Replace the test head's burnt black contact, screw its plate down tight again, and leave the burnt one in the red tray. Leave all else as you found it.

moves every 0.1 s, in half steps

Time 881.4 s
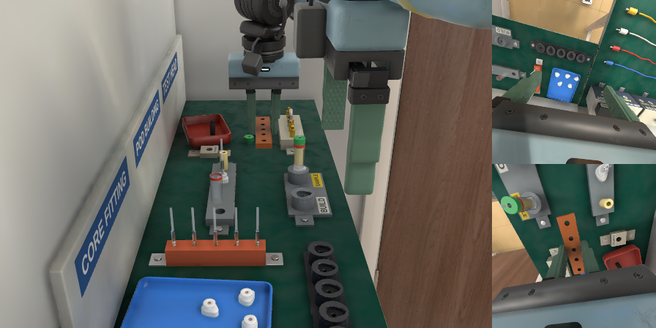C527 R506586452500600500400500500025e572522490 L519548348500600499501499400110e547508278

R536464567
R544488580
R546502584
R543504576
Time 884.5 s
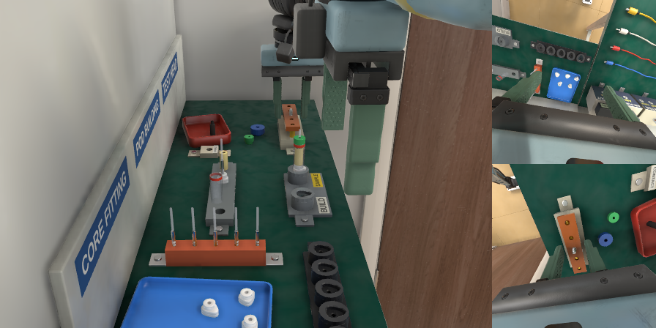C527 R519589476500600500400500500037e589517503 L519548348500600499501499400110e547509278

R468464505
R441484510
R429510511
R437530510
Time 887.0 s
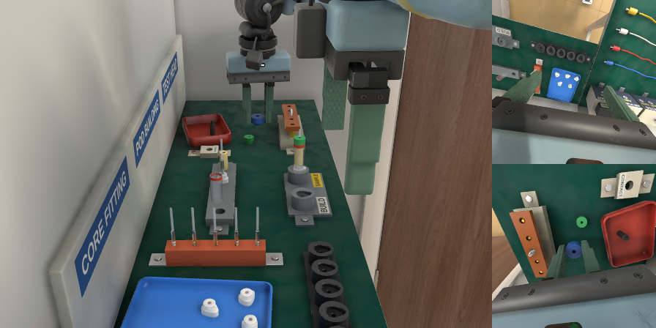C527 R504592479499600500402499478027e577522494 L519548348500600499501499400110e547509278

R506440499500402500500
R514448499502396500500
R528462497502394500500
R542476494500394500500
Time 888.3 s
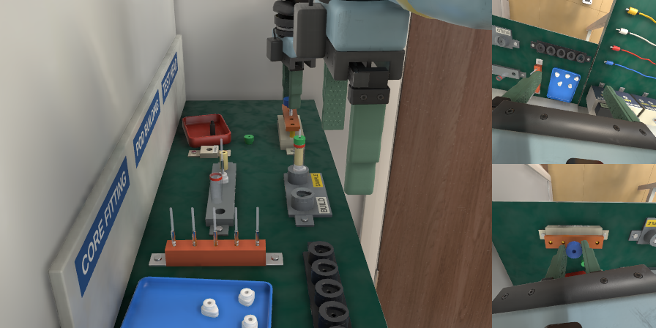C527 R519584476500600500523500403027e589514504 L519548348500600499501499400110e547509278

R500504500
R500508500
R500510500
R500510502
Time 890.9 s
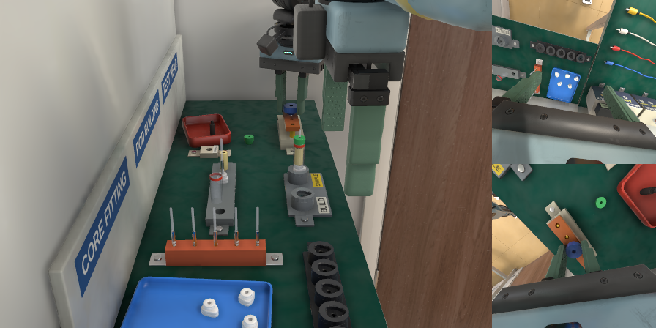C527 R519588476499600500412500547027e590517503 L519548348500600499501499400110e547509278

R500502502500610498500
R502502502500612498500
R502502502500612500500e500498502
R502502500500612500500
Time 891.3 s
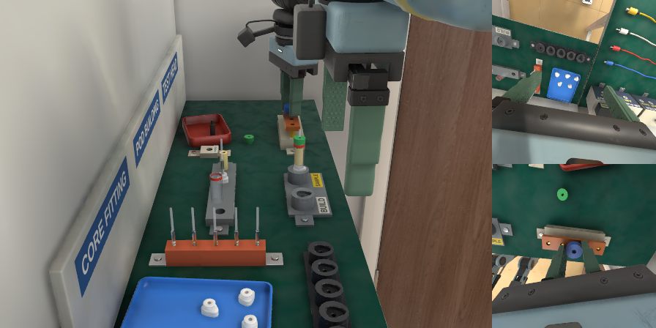C527 R519588476499600500476500597027e590518503 L519548348500600499501499400110e547509278

R502502500500610498500
R502502500500610498500
R502502500500612500500
R502502500500610500500
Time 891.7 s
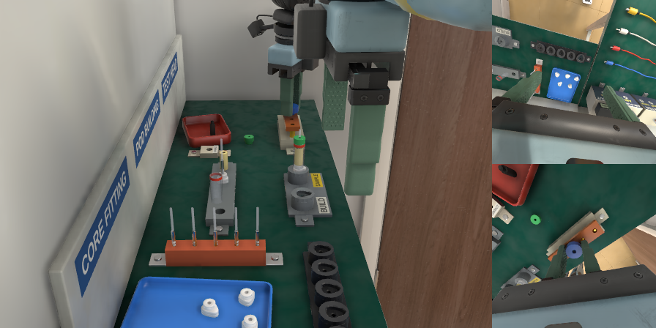C527 R519588476499600500555500584027e590519503 L519548348500600499501499400110e547509278

R502502500498610498500
R502502500498612498500
R502502498500612500500e500500500
R502502498500610500500
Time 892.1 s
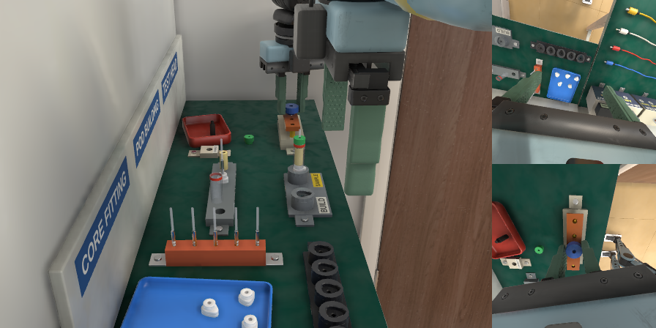C527 R519588476500600500599500516027e590520503 L519548348500600499501499400110e547509278

R502502498500610500500
R502502498498610500500
R500502498498610500500
R500502498498604500500
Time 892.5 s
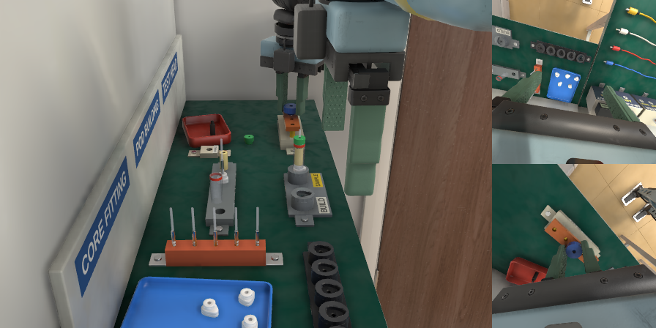C527 R519588476499600500579501439027e591521503 L519548348500600499501499400110e547509278

R500502498500566500500
hold
hold
hold
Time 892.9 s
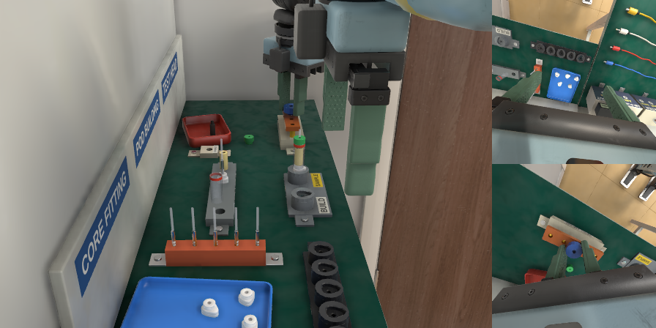C527 R519588476500600500566501424027e591522503 L519548348500600499501499400110e547509278

R500502498500454500510
R500502498500408500509e496490500
R498500500500390500500
R498498502500388500500
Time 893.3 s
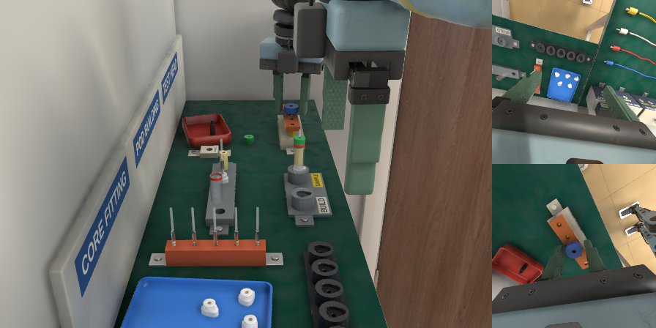C527 R519588476500600500598500479036e590520503 L519548348500600499501499400110e547508278

R500500500500388500500
R500498500500390500500
R500500500500390500500
R500500500500388500500
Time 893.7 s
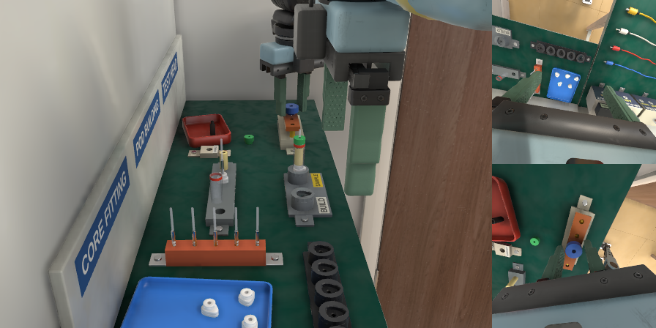C527 R519588476500600500582500558036e590520503 L519548348500600499501499400110e547509278

R500500500500388500500
R500498500500388500500
R500500500500390500500
R500500500500390500500e498490502
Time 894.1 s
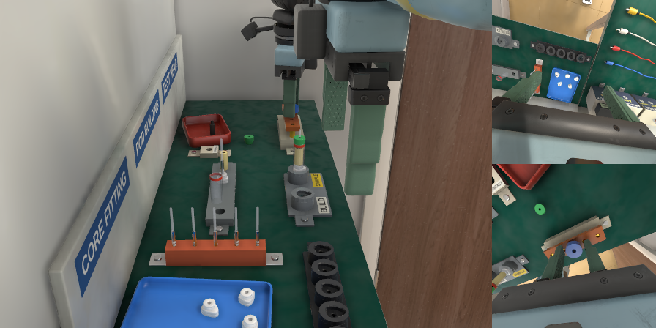C527 R519588476500600500512500599036e590519503 L519548348500600499501499400110e547509278

R500500500500390500500
R500498500500390500500
R500500500498388500500
R500500500498388500500
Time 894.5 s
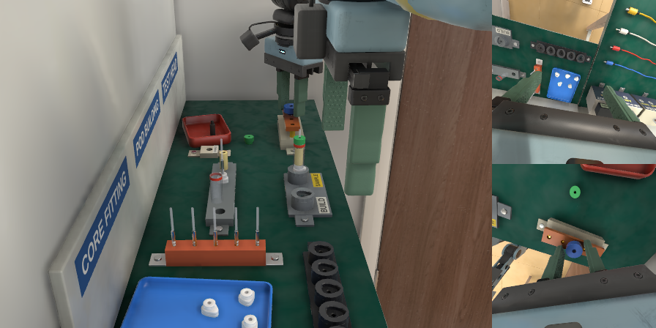C527 R519588476500600500435500576036e590518503 L519548348500600499501499400110e547509278

R500500500500390500500
R500500500500390502500
R500500500500390502500
R500500500500388500500
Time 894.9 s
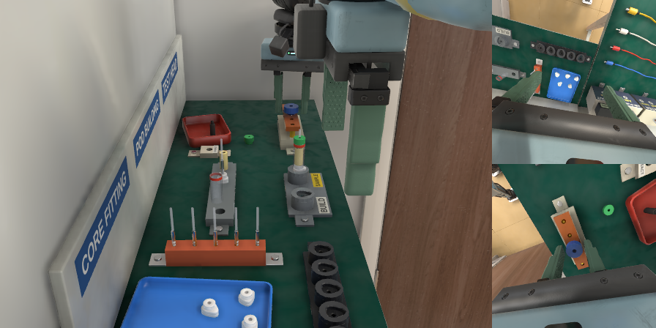C527 R519588476499600500400499504036e590518503 L519548348500600499501499400110e547509278

R500500500500388500500e496490500
R500500500500390500500
R500498500500390500500
R500500500500388500500
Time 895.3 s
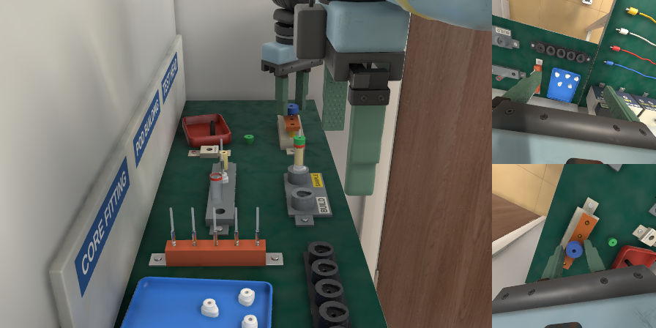C527 R519588476500600500430500429036e589516503 L519548348500600499501499400110e547509278

R500500500500388500500
R500500500500390500500
R500500500500390500500
R500500500500396500500
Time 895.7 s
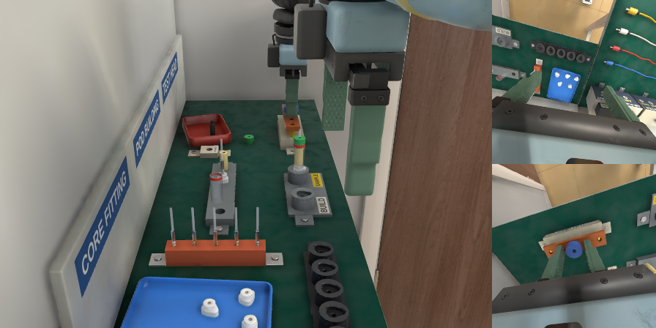C527 R519588476500600499504499400036e589516503 L519548348500600499501499400110e547509278

R500500500500434500500
hold
hold
hold
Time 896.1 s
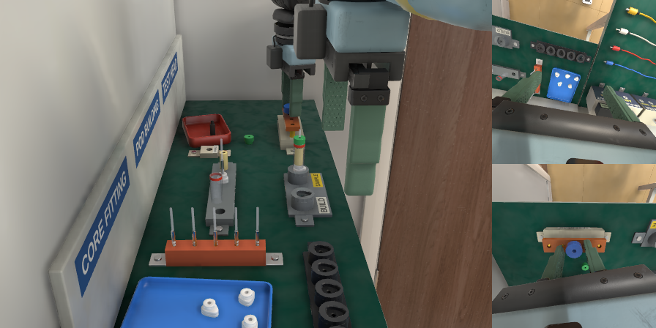C527 R519588476500600500523499403036e589516503 L519548348500600499501499400110e547509278

R500500500500546500487
R500500500500592500500e498498500
R500500500500610500500
R500500500500610500500
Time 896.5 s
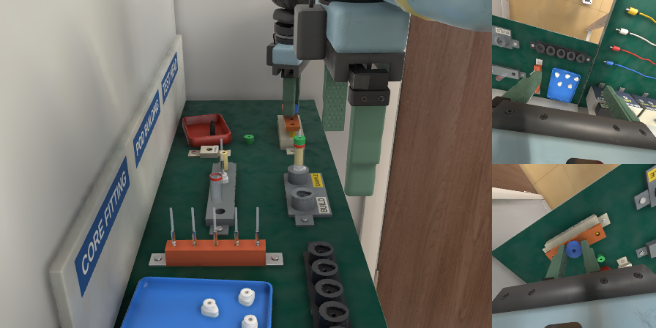C527 R519588476500600499460499408026e589516503 L519548348500600499501499400110e547509278

R500500500500610500495
R500500500500612500500
R500500500500612500500
R500500500500610500500
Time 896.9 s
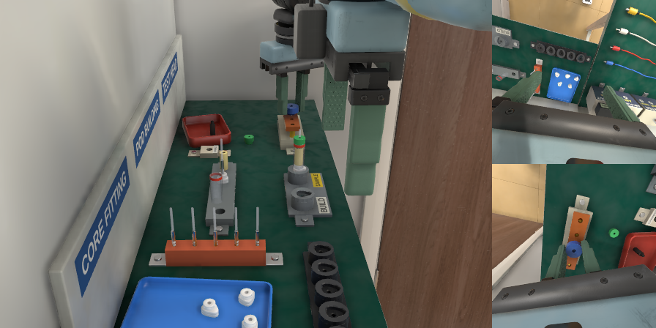C527 R519588476499600500406499467026e590517503 L519548348500600499501499400110e547509278

R500502500500612498500e498498500
R500502500500612498500
R500502500500610500500
R500502500500610500500
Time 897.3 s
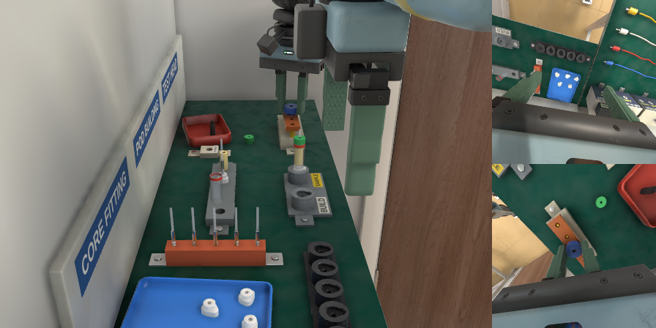C527 R519588476500600500412500547026e589517503 L519548348500600499501499400110e547509278

R500502500500612500500
R500502500500612500500
R500502500500610500500
R500502500500610500500
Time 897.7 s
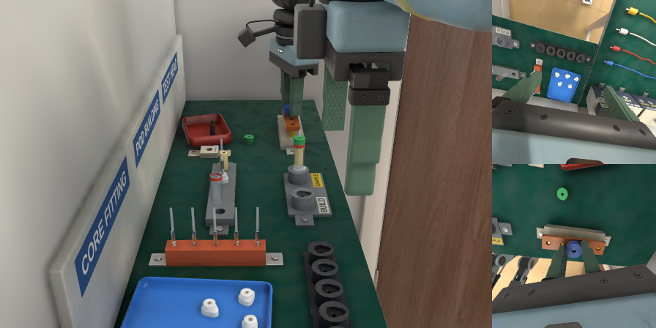C527 R519588476500600500475500597026e590519503 L519548348500600499501499400110e547509278

R500502500500612500500
R500502500500612500500e500498500
R502502500500610500500
R502502500498610500500
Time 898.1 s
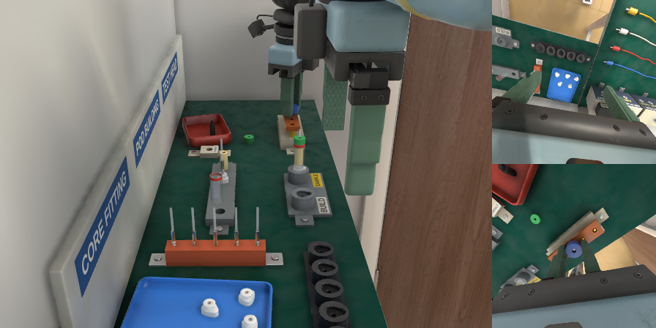C527 R519588476499600500555500584026e590519503 L519548348500600499501499400110e547509278

R502502500498612498500
R500502500498612498500
R500502500500610500500
R500502500500610500500
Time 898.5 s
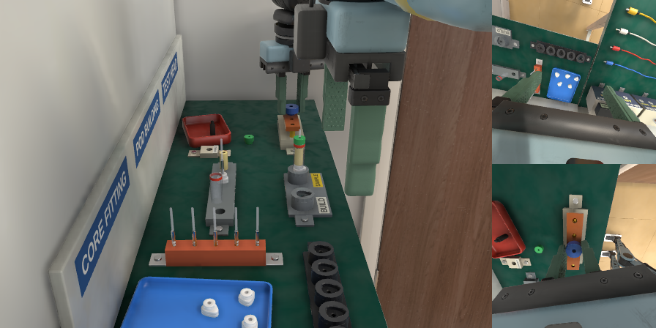C527 R519588476500600500599500516026e590520503 L519548348500600499501499400110e547509278

R500502500500610500500
R502502500500612500500e500500500
R500502500500612500500
R500502500500604498500
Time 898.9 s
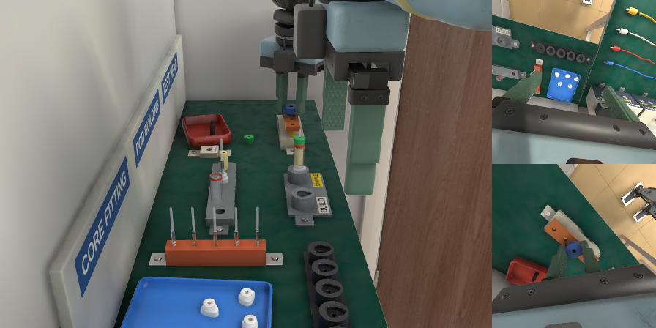C527 R519588476500600500579501439026e590521503 L519548348500600499501499400110e547509278

R500502500498564500500
R500502500498524500500
hold
hold
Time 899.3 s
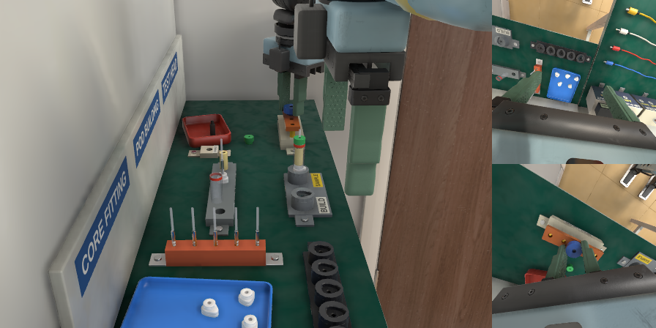C527 R519588476499600500565500424026e591521503 L519548348500600499501499400110e547509278

R500502500500452500510
R500502500500406500500
R500500500500390500500
R500498500500390500500
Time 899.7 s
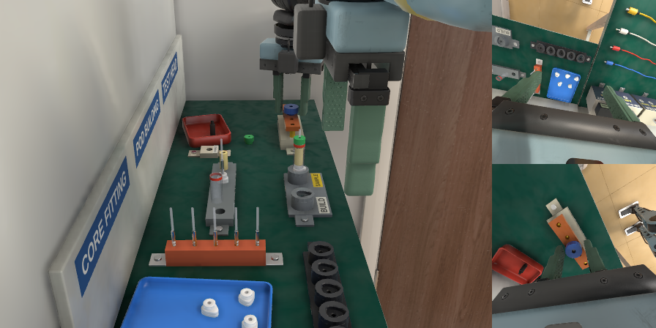C527 R519588476500600500598500479036e590521503 L519548348500600499501499400110e547509278

R500500500500388500500
R500500500500388500500e498488502
R500500500500390502500
R500498500500390502500
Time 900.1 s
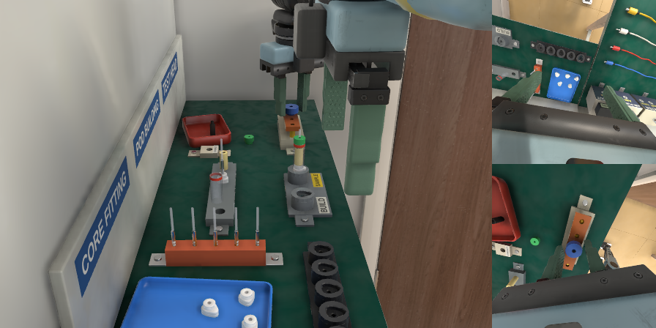C527 R519588476500600500582500558036e590519503 L519548348500600499501499400110e547509278

R500500500500388500500
R500500500500390500500
R500500500500390500500
R500500500500388500500
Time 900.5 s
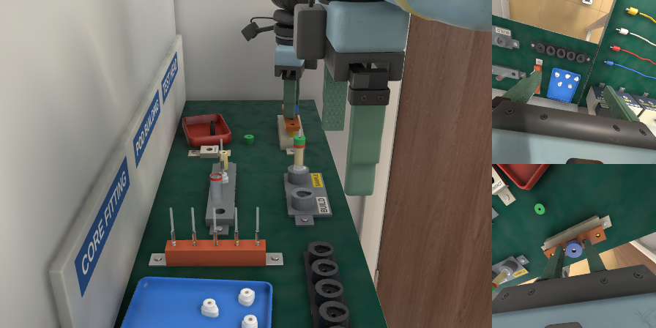C527 R519588476500600500513500599036e590519503 L519548348500600499501499400110e547509278

R500500500500388502500
R500500500500390502500
R500500500500390500500e496490500
R498500500500388500500
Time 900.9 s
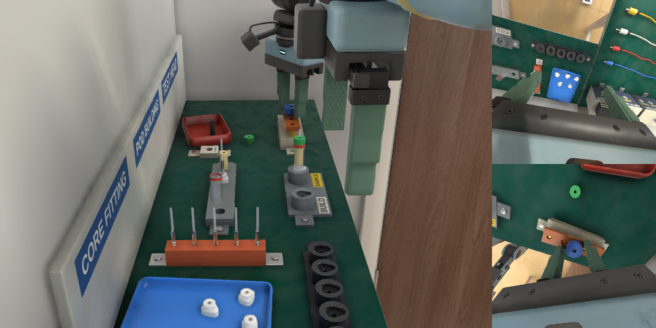C527 R519588476500600500435500576036e590518503 L519548348500600499501499400110e547509278

R498500500500390500500
R502502500500390500500
R500500500500388500500
R500500500500388500500
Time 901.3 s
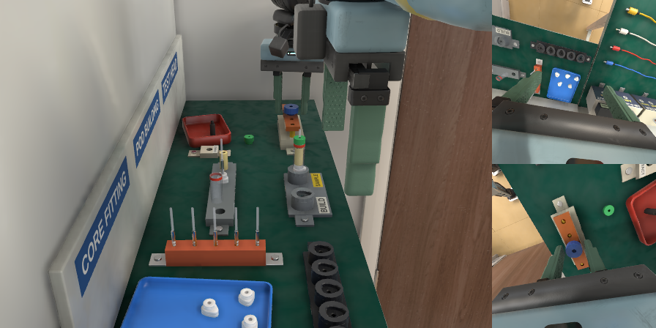C527 R519588476500600500400500504036e589517503 L519548348500600499501499400110e547509278

R500500500500390500500
R500500500500390500500
R500500500500390500500
R500500500500388500500
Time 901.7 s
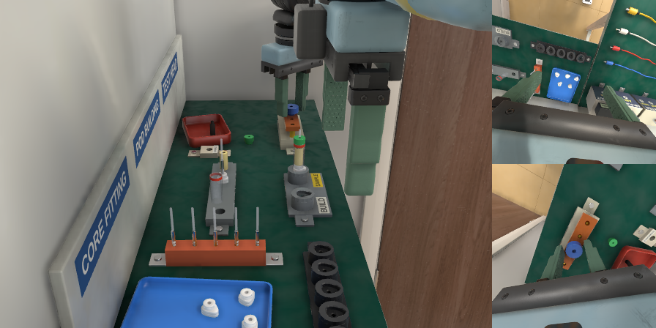C527 R519588476500600500429500429036e589517503 L519548348500600499501499400110e547509278

R500500500500390500500e498490502
R500500500500390500500
R500500500500390500500
R500500500500396500500
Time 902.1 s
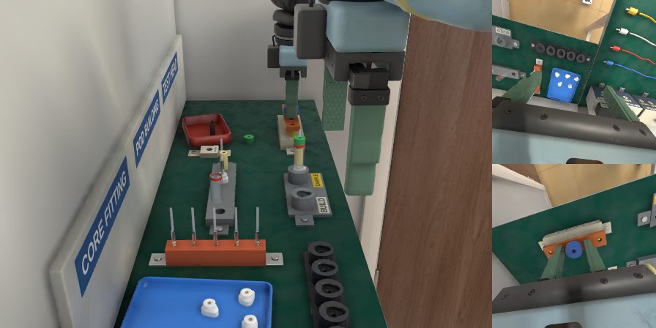C527 R519588476500600500504500400036e589516503 L519548348500600499501499400110e547509278

R500500500500434500500
R500500500500476500500
hold
hold
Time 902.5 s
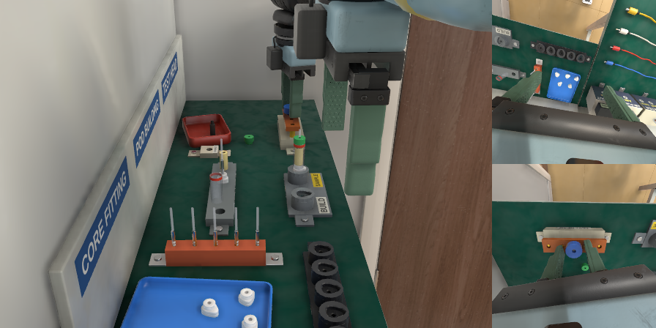C527 R519588476500600500524500403036e589516503 L519548348500600499501499400110e547509278

R500500500500548500486
R500500500500592500500
R500500500500610500500
R500500500500612500500
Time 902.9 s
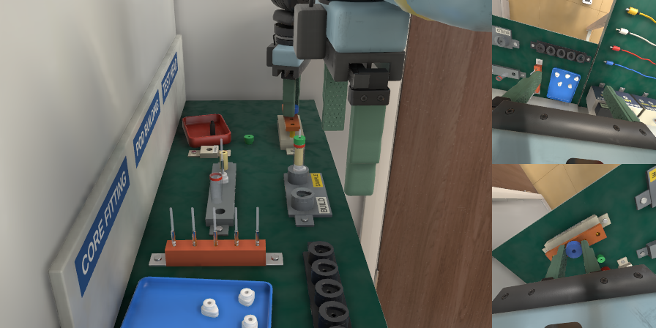C527 R519588476500600500460500408027e589516503 L519548348500600499501499400110e547509278

R500500500500612500500e500498500
R500500500500610500493
R500500500500610500504
R500500500500610500500
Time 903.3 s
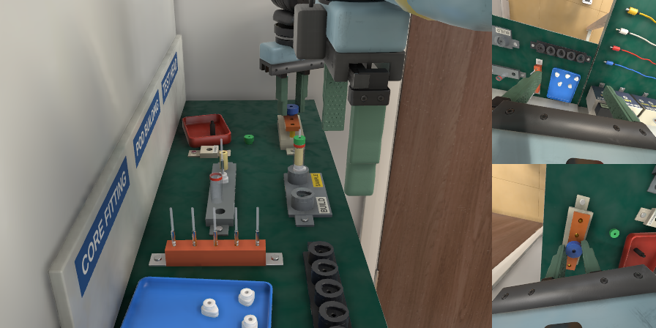C527 R519588476500600500406500467027e589517503 L519548348500600499501499400110e547509278

R500500500500612500500
R500500500500612500500
R500500500500612500500
R500500500500610500500
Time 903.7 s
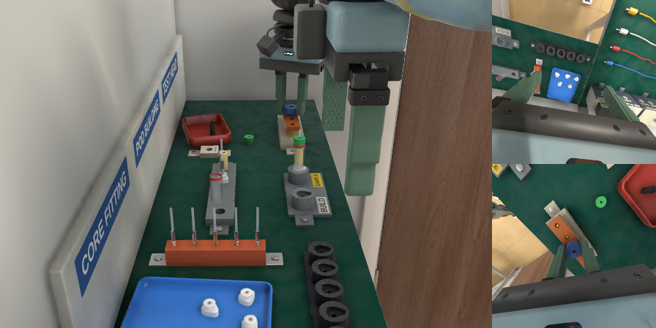C527 R519588476500600500412500548027e589518503 L519548348500600499501499400110e547509278

R500500500500610500500e498498500
R500500500500610500500
R500502500498612500500
R500502500498612500500
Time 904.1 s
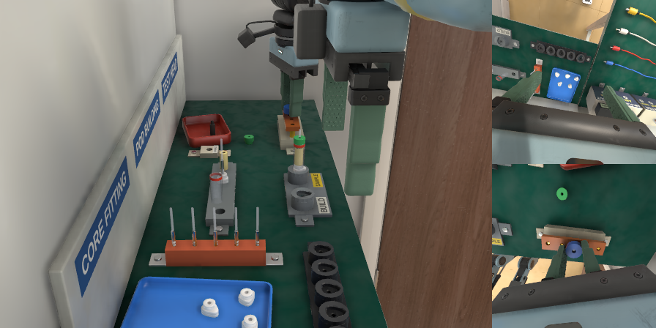C527 R519588476500600500476500597027e590518503 L519548348500600499501499400110e547509278

R500502500500610500500
R500502500500610500500
R500502500500610500500
R500502500500612500500e498500498
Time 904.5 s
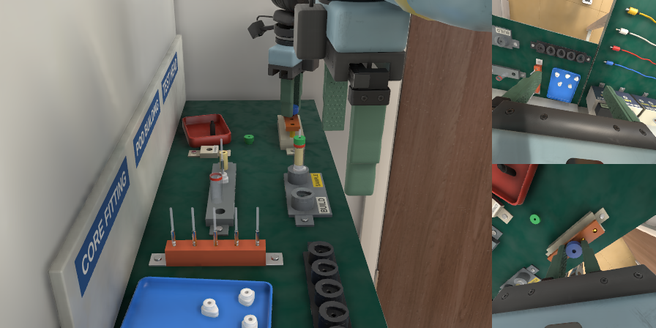C527 R519588476500600500555500584027e590520503 L519548348500600499501499400110e547509278

R500502500498612500500
R500502500498612500500
R498502500500610498500
R498502500500610498500
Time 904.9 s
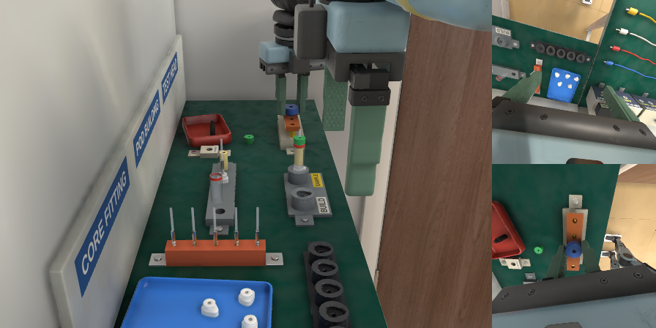C527 R519588476500600500599500516027e590520503 L519548348500600499501499400110e547509278

R498502500500610500500
R498502500500612500500
R498502500500612500500e500500500
R498502500500604500500
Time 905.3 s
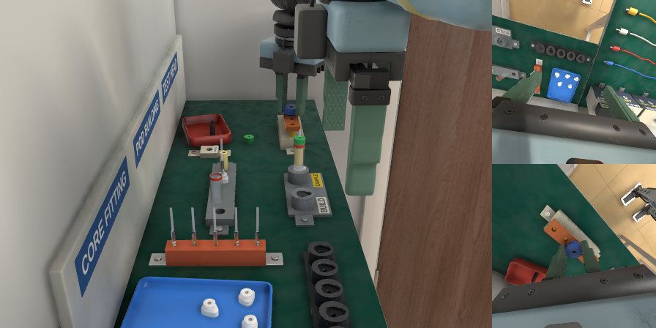C527 R519588476500600500579500439027e590521502 L519548348500600499501499400110e547509278

R498502500500564500500
R498502500500524500500
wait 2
R500500500500500500500
hold
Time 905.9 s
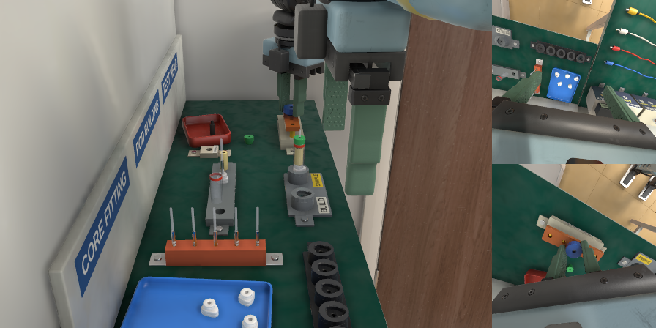C527 R519588476500600500565500424027e590521502 L519548348500600499501499400110e547509278

hold
hold
R498500500500454500510
R498502500500410500500
R498502500500394500500
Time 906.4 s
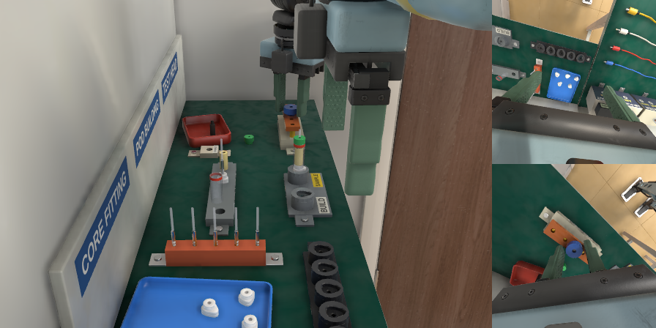C527 R519589476500600500586500449037e590521502 L519548348500600499501499400110e547509278

R500500500500390500500
R500498500500390500500
R500500500500390500500
R500500500500388500500
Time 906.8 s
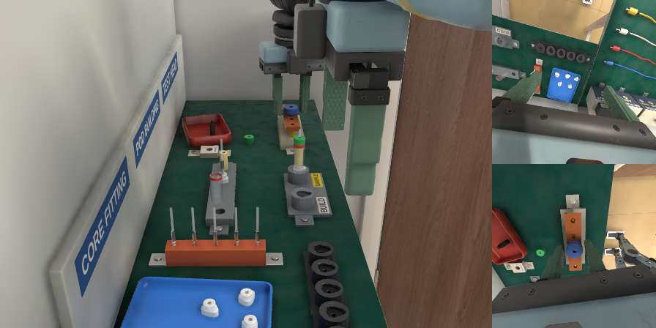C527 R519588476500600500596500528037e590521502 L519548348500600499501499400110e547509278

R500500500500388500500
R500500500500390500500e500488504
R500500500498390500500
R500500500498388500500
